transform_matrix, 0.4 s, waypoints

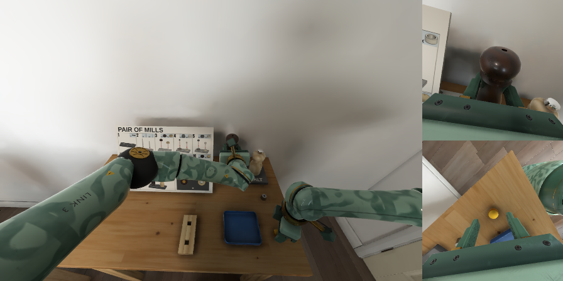R 330 -240 47, 1 0 -100, -89 45 -1, 60. L 618 -86 172, 96 0 -28, 0 -100 0, 45. Base. Camera 152 0 602, 76 1 -65, 1 -100 0
right matrix: -0.450 -0.893 0.005 0.330 -0.893 0.450 -0.003 -0.240 0.001 -0.006 -1.000 0.047; gripper: 0.060
left matrix: 0.277 0.003 0.961 0.618 0.005 -1.000 0.001 -0.086 0.961 0.005 -0.277 0.172; gripper: 0.045
base: 0.000 0.000 0.000

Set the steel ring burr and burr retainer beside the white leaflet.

right matrix: 0.039 -0.978 0.205 0.379 -0.999 -0.030 0.046 -0.209 -0.039 -0.206 -0.978 0.063
left matrix: 0.273 0.005 0.962 0.619 0.006 -1.000 0.003 -0.086 0.962 0.005 -0.273 0.258; gripper: 0.030
